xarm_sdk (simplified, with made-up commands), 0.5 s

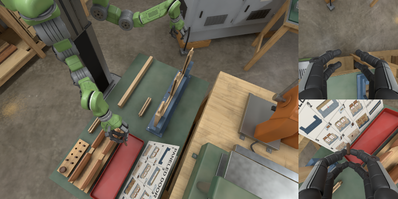R 536 -415 207, 55 -17 -82, -67 -68 -31, 4, tips 18 -9 147, 18 11 147, -18 6 146, -18 -5 146. L 496 390 170, 25 25 -94, 97 -7 25, 34, tips 19 25 146, 18 -25 146, -18 -26 147, -18 25 147. Base. Camera 712 -497 972, -19 38 -91, 88 47 1
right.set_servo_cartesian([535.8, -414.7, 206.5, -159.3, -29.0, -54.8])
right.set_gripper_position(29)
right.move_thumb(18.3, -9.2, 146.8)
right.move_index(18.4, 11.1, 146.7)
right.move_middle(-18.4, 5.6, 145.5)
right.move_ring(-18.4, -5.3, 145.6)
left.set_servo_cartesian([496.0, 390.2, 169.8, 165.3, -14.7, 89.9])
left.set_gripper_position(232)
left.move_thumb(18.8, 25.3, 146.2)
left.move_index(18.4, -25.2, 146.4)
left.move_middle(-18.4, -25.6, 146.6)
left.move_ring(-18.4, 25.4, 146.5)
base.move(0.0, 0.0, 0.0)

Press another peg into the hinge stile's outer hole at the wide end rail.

right.set_servo_cartesian([560.1, -365.4, 172.5, -170.4, -43.0, -33.8])
right.set_gripper_position(0)
right.move_thumb(18.3, 3.0, 140.7)
right.move_index(18.4, -6.8, 138.8)
right.move_middle(-18.4, -8.6, 138.2)
right.move_ring(-18.4, 9.0, 138.2)
left.set_servo_cartesian([496.0, 390.3, 169.8, 165.2, -14.7, 89.9])
left.set_gripper_position(231)
left.move_thumb(18.7, 24.9, 146.3)
left.move_index(18.4, -24.8, 146.0)
left.move_middle(-18.4, -25.2, 146.3)
base.move(0.1, 0.0, 0.0)
